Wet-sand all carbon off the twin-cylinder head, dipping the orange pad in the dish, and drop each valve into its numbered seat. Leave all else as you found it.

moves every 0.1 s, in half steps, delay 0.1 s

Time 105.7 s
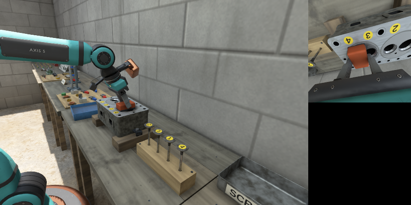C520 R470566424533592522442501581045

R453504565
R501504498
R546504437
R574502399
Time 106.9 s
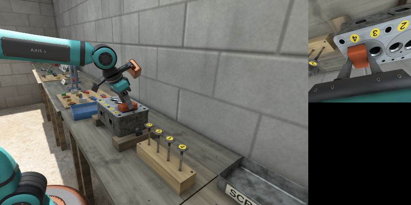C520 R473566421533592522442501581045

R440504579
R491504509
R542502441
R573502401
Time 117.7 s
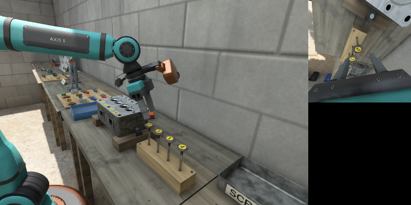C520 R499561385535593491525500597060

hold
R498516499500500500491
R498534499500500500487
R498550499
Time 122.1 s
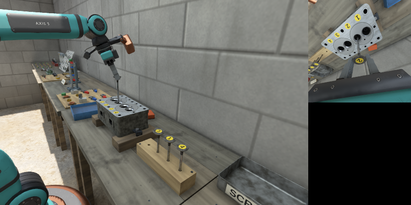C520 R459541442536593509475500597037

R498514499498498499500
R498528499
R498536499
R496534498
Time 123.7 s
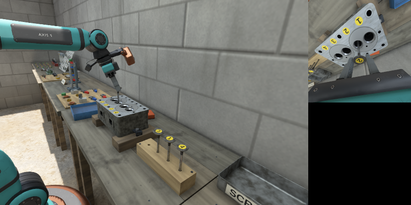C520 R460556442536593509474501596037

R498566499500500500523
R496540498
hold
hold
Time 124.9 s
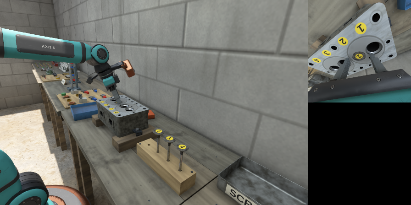C520 R459568442536593508474501596060

R525446463500506500500
R547462432500512500500
R566474406500518500500
R578484388500522500500
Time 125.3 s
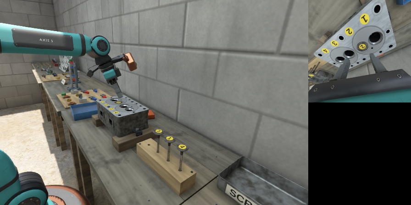C520 R463560438536593507477501597060

R582492381501526498500
R584498377501530498500
R585502375498532499500
R585504375498532499500
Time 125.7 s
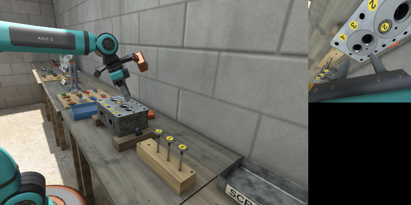C520 R476558419536593504490500600060

R585504375498532499500
R585504375499532497500
R585506375499532497500
R584508377498528499500
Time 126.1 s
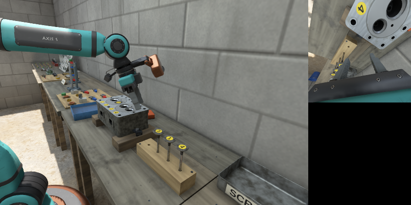C520 R490559399536593497508500600060

R579508382498524499500
R567506400498518499500
R551506423498514499500
R531502453
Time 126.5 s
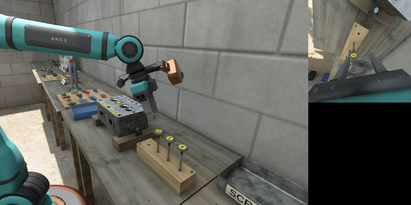C520 R503560380535593492523500597060

hold
hold
hold
hold
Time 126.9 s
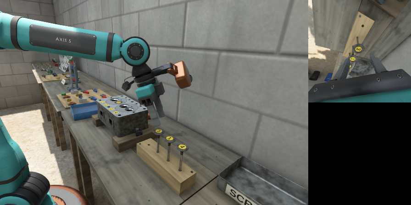C520 R508561374535593490526500597060

R498516499500500500495
R498534499500500500492
R498550499
R498554499
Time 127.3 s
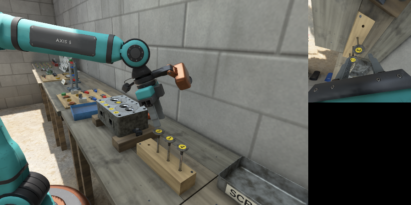C520 R508563374535593490526500597052

R498548499
R498538499
R498524499
hold
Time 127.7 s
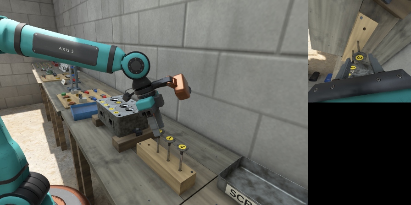C520 R508572374535593490526500597052

hold
R498498499501500498460
R498498499500500500460
R497498501500500500460
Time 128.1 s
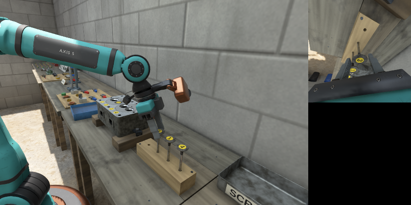C520 R508573374535593490526500597048

R497498501500500500490
R497498501500500500490
R498498499500500500490
hold
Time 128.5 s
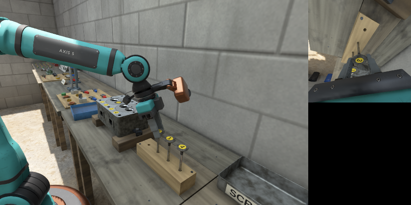C520 R508573374535593490526500597042

hold
hold
hold
R498472499
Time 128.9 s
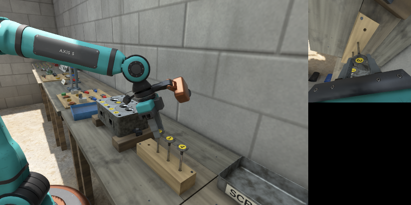C520 R508573374535593490526500597042

R497444501
R496412500
R493396505501498498500
R480392523501494498500
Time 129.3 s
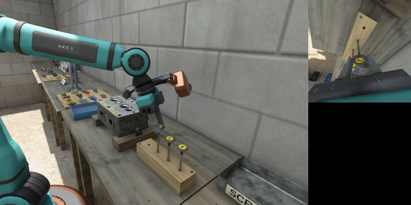C520 R508566374535593490526500597042

R465398547500490500500
R448410569500486500500
R439422585500484500500
R432430595500480500500
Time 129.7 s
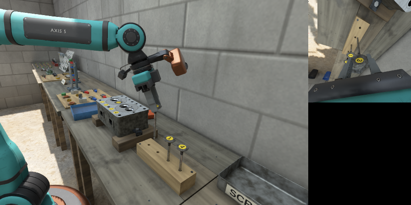C520 R503550380536593492521500598042

R426438601500478500500
R424446604502476501500
R423452606502476501500
R424460609502476501500
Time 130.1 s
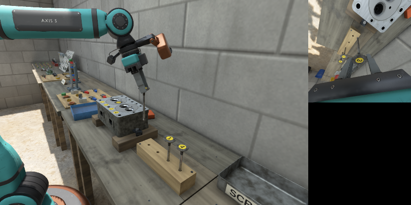C520 R492539396537593495510501600042

R422466608502476501500
R421474610502478501500
R422486608502480501500
R429506600502482501500
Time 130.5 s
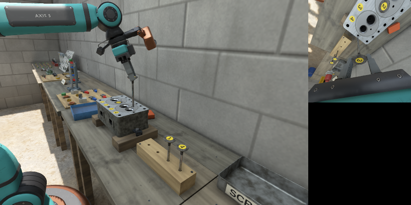C520 R480533414537593500497501600042

R440524583502486501500
R458538555
R477544529
R490534510
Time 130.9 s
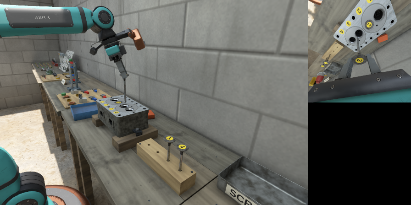C520 R470536429537593503488501599042

hold
hold
hold
hold
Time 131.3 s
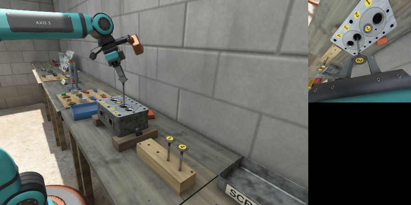C520 R469541430536593504488500599042

R498514499
R498528499498498499500
R498536499
R496534498
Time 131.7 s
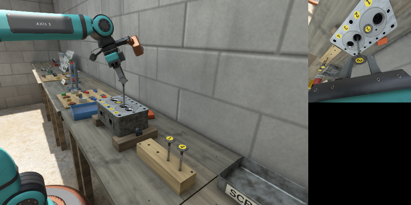C520 R469543430537593504488501599042

R496526498
R498522499
hold
R498506499
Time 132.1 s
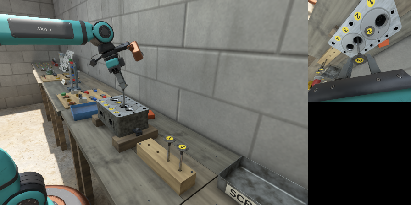C520 R469548430537593504487501599042

hold
hold
hold
R498524499
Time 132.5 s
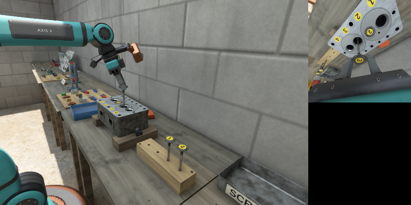C520 R469549430537593504487501599042

R498552499
R498580499
R498590499
R498582499
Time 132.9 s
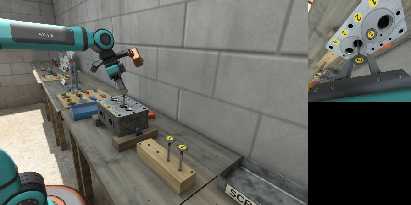C520 R469556430537593504487501599042

R498566499501500498518
R496540498
hold
hold
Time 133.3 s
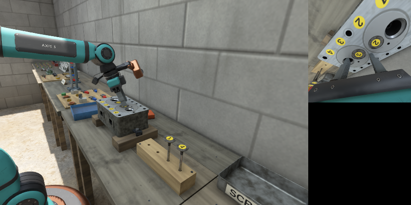C520 R469568430537593504487501599060

hold
hold
hold
hold
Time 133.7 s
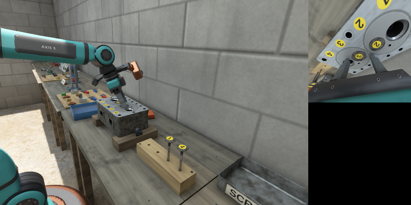C520 R469569430537593504487501599060

hold
hold
R499474497
R502450496
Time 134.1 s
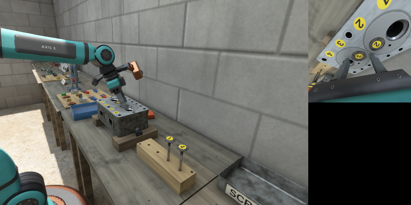C520 R469569430537593504487501599060

R510440482500502500500
R524446465500504500500
R546462434500510500500
R564474410500514500500
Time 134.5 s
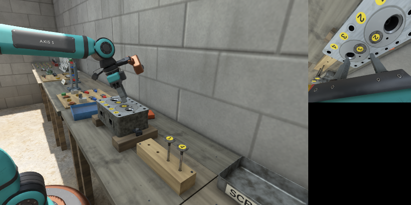C520 R470561428537593504488501599060

R575484389500518500500
R582492381500520500500
R584498377500522500500
R584500377500524500500
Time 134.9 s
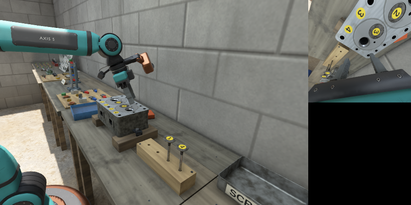C520 R482558412537593501497500600060

R584502377498524499500
R584504377498524499500
R582506376499524497500
R584508377499522497500
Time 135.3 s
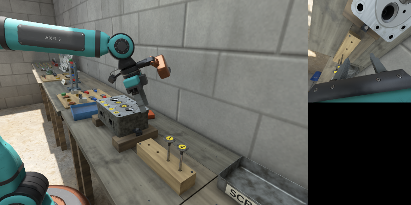C520 R496558392536593496510500600060

R581508378498520499500
R578508383498518499500
R566506402498514499500
R551504425498510499500
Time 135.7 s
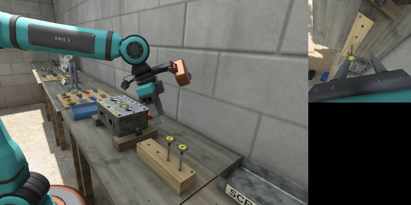C520 R509560373536593493521500598060

R530502455
hold
R504498493
hold
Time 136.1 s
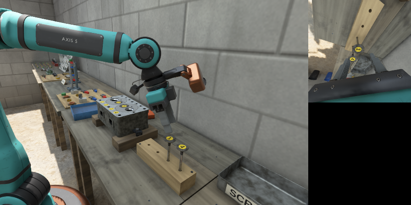C520 R516561363535593491525500597060

hold
hold
hold
hold
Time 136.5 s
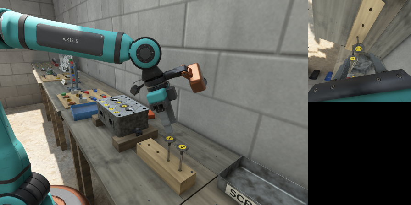C520 R516561363536593490526500597060

R496498500
hold
hold
R497514501500500500495
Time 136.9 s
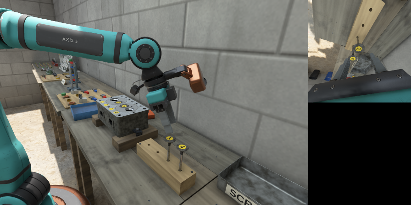C520 R516561363536593490526500597060

R497534501500500500492
R496550503
R497554501
R497548501
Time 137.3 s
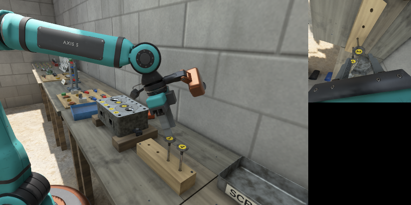C520 R516565363535593490526500597052

R497538501
R497524501
hold
hold
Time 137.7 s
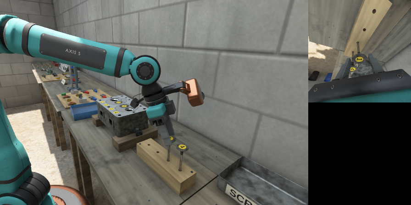C520 R516573363535593490526500597052

R498498499501500498460
R498496499501500498460
R497496501500500500460
R497496501500500500490
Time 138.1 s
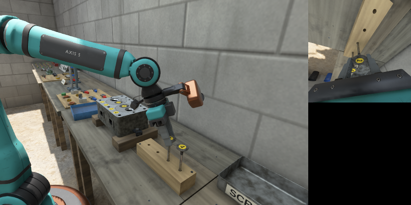C520 R516573363536593491526500597042

R497498501500500500490
R496498498500500500490
hold
hold
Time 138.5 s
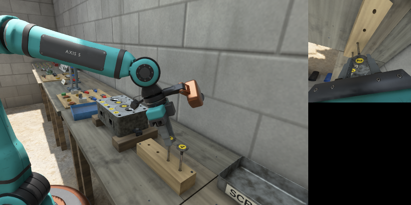C520 R516573363536593491526500597042

R497496501
hold
hold
hold
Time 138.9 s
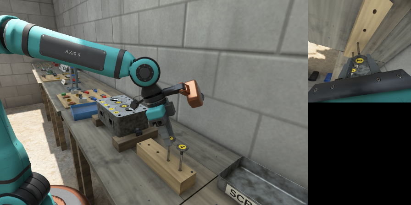C520 R516573363536593490526500597042

hold
R498470499
R498442499
R496410503
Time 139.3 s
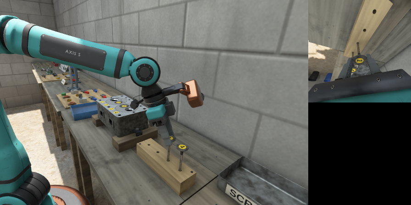C520 R516572363536593490526500597042

R492392507
R476390530500494500500
R458396555500490500500
R440412579500484500500
